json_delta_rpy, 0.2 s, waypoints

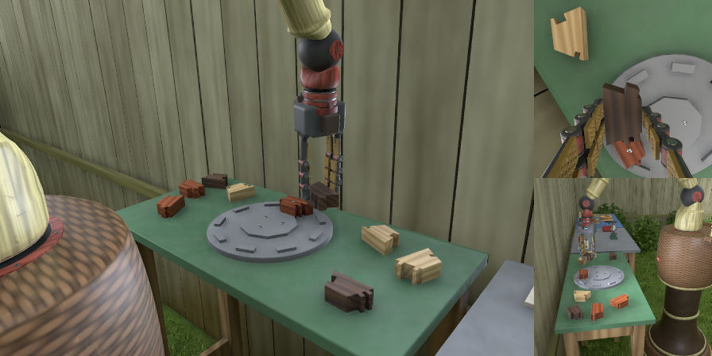R 637 20 109, 4 5 -100, -93 36 -2, 46. Base. Camera -9 -478 416, 67 67 -33, 70 -72 -5

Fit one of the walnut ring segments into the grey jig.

{"arm": {"position": {"x": 8.0, "y": 34.6, "z": -7.8}, "rotation": {"roll": -1.3, "pitch": 0.8, "yaw": -16.5}, "grip": 0.29}, "base": {"forward": -0.1, "left": 0.0, "turn_left": 0.0}}
